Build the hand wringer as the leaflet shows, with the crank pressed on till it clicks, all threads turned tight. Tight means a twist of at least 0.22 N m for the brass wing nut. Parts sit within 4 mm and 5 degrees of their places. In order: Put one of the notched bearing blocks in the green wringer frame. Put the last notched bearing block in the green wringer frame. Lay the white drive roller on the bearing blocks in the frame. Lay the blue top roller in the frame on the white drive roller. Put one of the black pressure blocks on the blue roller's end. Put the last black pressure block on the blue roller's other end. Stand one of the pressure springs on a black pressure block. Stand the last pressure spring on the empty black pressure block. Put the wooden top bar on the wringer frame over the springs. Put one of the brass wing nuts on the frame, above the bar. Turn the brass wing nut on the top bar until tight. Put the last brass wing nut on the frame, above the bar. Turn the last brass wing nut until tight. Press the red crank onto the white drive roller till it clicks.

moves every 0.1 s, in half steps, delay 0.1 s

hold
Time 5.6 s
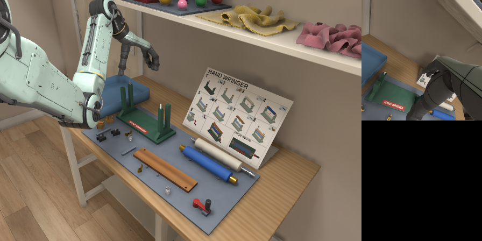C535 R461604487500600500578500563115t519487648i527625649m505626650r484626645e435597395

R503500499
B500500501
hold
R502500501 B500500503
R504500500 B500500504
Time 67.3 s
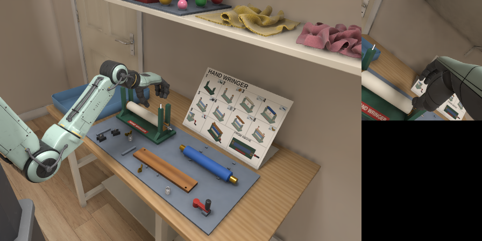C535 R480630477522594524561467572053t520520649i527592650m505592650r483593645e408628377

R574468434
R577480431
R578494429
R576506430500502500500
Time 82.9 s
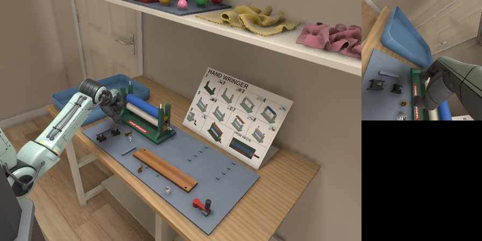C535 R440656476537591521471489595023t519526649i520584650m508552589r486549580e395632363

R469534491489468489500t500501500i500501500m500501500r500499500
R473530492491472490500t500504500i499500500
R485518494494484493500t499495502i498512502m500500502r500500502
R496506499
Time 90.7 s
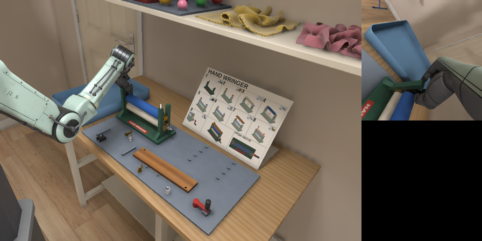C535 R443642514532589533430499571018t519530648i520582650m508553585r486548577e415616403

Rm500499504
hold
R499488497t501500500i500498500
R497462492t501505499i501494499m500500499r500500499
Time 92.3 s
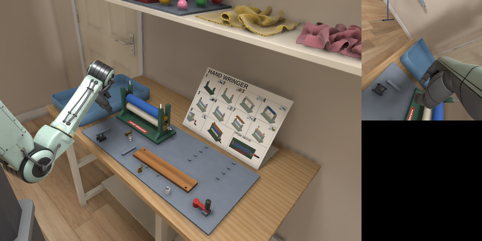C535 R427649477526593526430500571016t520531648i521581650m508552589r486548580e401630374

R479556437496500505500
R486542452497500503500
R492528471
R496512488497500501500
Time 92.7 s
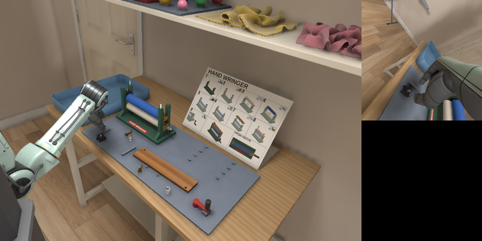C535 R423661464523594524430500571016t520531648i521581650m508552589r486548580e394632360

hold
hold
hold
R503518503
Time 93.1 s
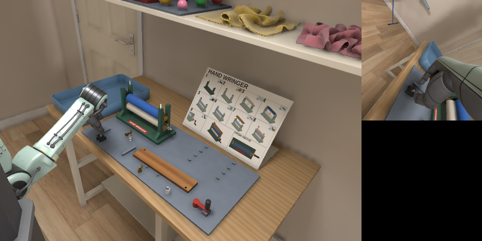C535 R422663462523595523430500571016t520531648i521581650m508552589r486548580e394632359

R505536504
R505536504
R503530503
R503526503
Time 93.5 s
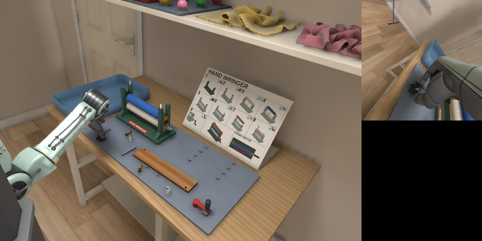C535 R423669463523595522430500571016t520531648i521581650m508552589r486548580e394632359

R501524503
R502514501
hold
hold
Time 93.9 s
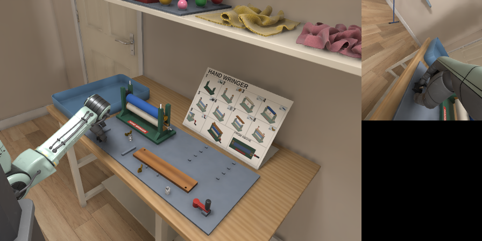C535 R423673463523595523430500571016t520531648i521580650m508552589r486548580e393632359

hold
hold
Rt500503500i500497500
Rt500504500i500496500
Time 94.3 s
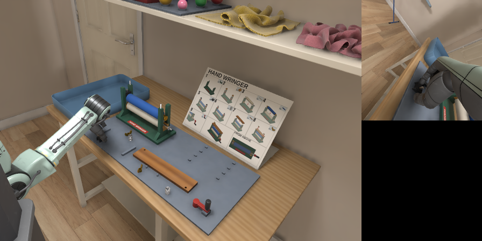C535 R423673463523595523430500571016t520531648i521580650m508552589r486548580e393632358

Ri500495500
Rt499504500i500495500
Ri500499500
Rt499500500i500501500
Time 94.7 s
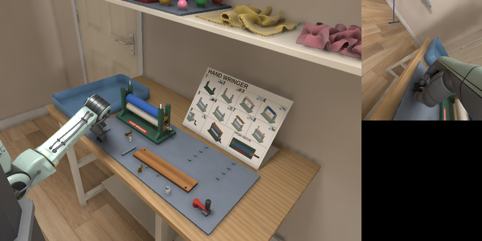C535 R423673463523595523430500571009t520535649i521576650m508552589r486548580e393632358

Rt501503499i501495499r500500499
Rt501508498i501489497m500500497r500500496
Rt501512497i502486496m501500496
Ri502488497r500500496
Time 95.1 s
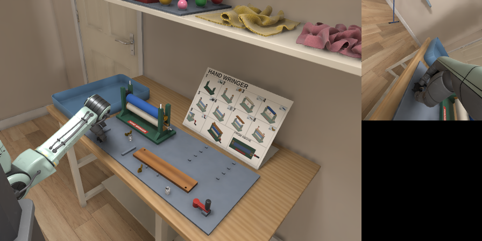C535 R423673463523595523430500571008t520536648i521574650m508552588r486549578e393632358

Rt501513497m500500496r500500497
Rm500500496r500500497
Rm500500496r500501497
Rt501512497i501488496m500500496r500501497
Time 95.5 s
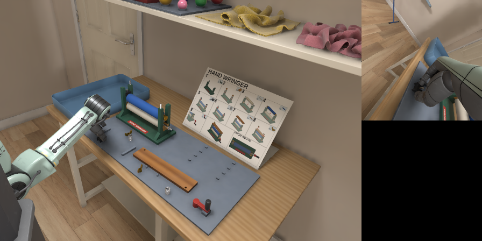C535 R423673463523595523430500571007t519536648i521574650m508552583r486549574e393632358

hold
R500488500m500500496r500501497
R500462500
R511442504
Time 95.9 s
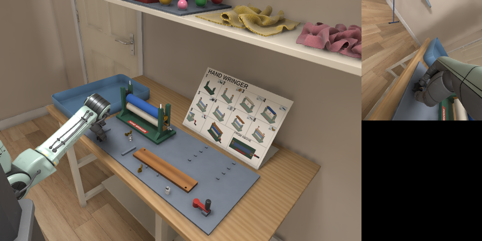C535 R423672463523595523430500571007t519536649i521574650m508553579r486550571e393632359

R530436511500498500500m500501498r500501498
R551438519499498502500
R569442526499498502500
R579444530499498502500
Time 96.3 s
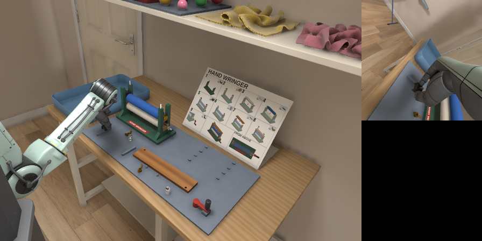C535 R431658466522595523429499570008t519536649i521574650m508553576r486551568e398631366

R581444528501498503500
R581446528
R581446528500498500500
R579446530501498498500
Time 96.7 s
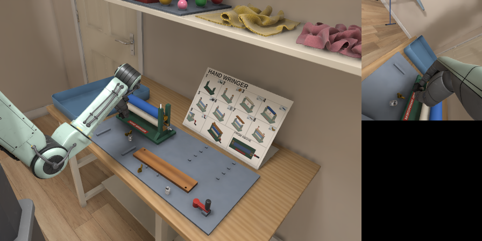C535 R449646473520595524428498569008t519536649i521574650m508554576r486551568e412627379

R579446530501500496500
R581448528502500494500
R581448528502500494500
R583454518501502496500
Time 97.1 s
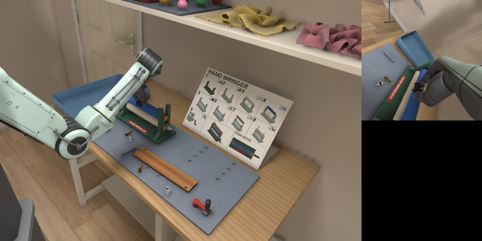C535 R467634479522594525427499568008t519536649i521574650m508554576r486551568e426618390

R585464502499504497500
R579482483497504501500
R561498469497504501500
R541510464
